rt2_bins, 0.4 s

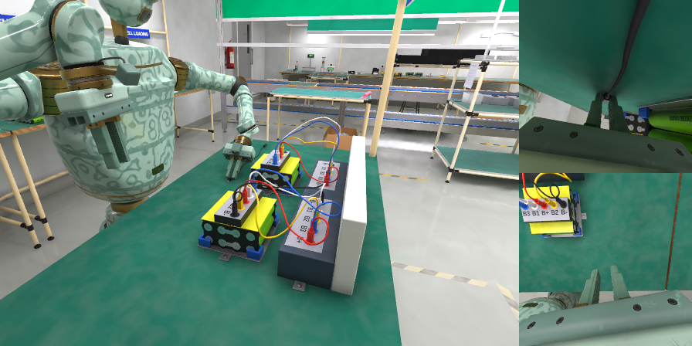R 369 -348 252, 15 2 -99, 19 -98 1, 20. L 369 126 15, -1 -77 -64, 100 -1 0, 13. Base. Camera 752 -695 431, -29 86 -41, 95 32 1

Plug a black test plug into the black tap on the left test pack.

0 128 128 128 128 128 128 208 130 132 175 147 127 111 255 128 128 128
